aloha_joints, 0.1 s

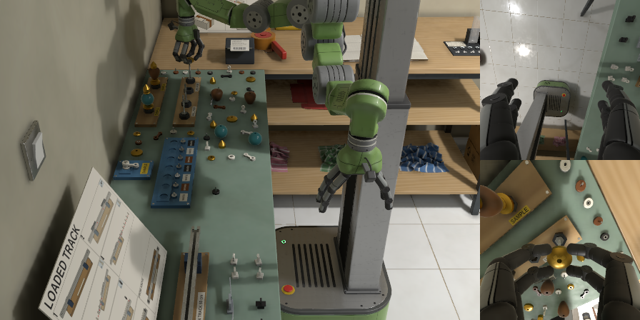R joints 30 7 55 39 136 125 -129, 504 -444 99, -1 0 -100, -57 -82 0, 20, tips 19 -18 129, 18 17 130, -18 16 130, -18 -17 130. L joints 94 -31 93 55 111 158 -160, 55 564 210, 0 0 -100, 100 7 0, 126, tips 18 74 147, 18 -74 147, -18 -74 147, -18 74 147. Torso joints 743. Base. Camera 305 1602 1016, 0 -83 -56, -100 0 -1
[1.647, -0.538, 1.617, 0.956, 1.938, 2.766, -2.787, 1.00, 0.018, 0.074, 0.147, 0.018, -0.074, 0.147, -0.018, -0.074, 0.147, -0.018, 0.074, 0.147, 0.526, 0.114, 0.955, 0.679, 2.371, 2.185, -2.255, 0.15, 0.019, -0.018, 0.129, 0.018, 0.017, 0.130, -0.018, 0.016, 0.130, -0.018, -0.017, 0.130, 0.743, 0.000, 0.000, 0.000]

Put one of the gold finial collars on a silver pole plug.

[1.647, -0.539, 1.617, 0.957, 1.938, 2.766, -2.786, 1.00, 0.018, 0.074, 0.147, 0.018, -0.074, 0.147, -0.018, -0.074, 0.147, -0.018, 0.074, 0.147, 0.526, 0.123, 0.903, 0.688, 2.406, 2.127, -2.222, 0.04, 0.019, -0.016, 0.128, 0.018, 0.012, 0.127, -0.018, 0.012, 0.127, -0.018, -0.012, 0.127, 0.743, 0.000, 0.000, 0.000]
